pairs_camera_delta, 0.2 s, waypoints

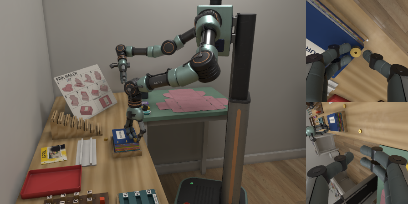R -178 -135 1760, 13 85 -52, -9 53 84, 10, tips 0 -14 146, 12 13 146, -12 13 146. L -79 156 1299, 0 94 33, 76 21 -62, 20, tips 0 19 145, 12 -18 147, -12 -18 146. Base. Camera 668, -1 -94 -33

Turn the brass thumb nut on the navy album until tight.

R: position x=+0 y=+0 z=+0 grip=-1 thumb thumb_x=+0 thumb_y=+0 thumb_z=+0 index index_x=+0 index_y=+0 index_z=+0 middle middle_x=+0 middle_y=+0 middle_z=+0 | L: position x=+0 y=-1 z=+1 rotation rx=+0.3 ry=-28.2 rz=-10.1 grip=-1 thumb thumb_x=+0 thumb_y=-1 thumb_z=+0 index index_x=+0 index_y=+0 index_z=+0 middle middle_x=+0 middle_y=+0 middle_z=-1 | base forward=+0 left=+0 turn_left=+0.0
